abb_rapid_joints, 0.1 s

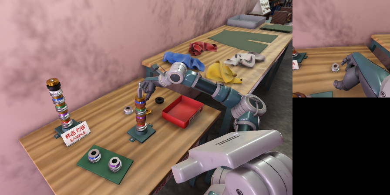R joints -26 98 48 101 91 -62 62, 546 -375 130, 30 48 -83, 86 -51 1, 37, tips 15 11 124, 15 82 125, 6 44 74, -10 41 64, -22 40 58. Torso joints 339. Camera 96 197 619, 49 -66 -56, -81 -59 -1
MoveAbsJ [-26.1,98.4,48.4,101.3,91.0,-61.7,62.0], vmax, fine, tool0;
g_MoveTo 37.2;
Set_thumb [15.0,10.9,124.3];
Set_index [15.0,82.5,125.5];
Set_middle [6.3,43.6,73.9];
Set_ring [-9.7,41.0,63.5];
Set_little [-21.7,39.5,57.6];
Set_torso [338.6];

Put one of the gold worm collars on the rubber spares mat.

MoveAbsJ [-18.6,95.0,51.6,105.7,91.8,-72.9,63.4], vmax, fine, tool0;
g_MoveTo 36.9;
Set_thumb [14.9,10.8,124.4];
Set_index [15.1,82.1,125.5];
Set_middle [6.3,43.6,74.0];
Set_ring [-9.8,41.0,64.3];
Set_little [-21.8,39.5,59.2];
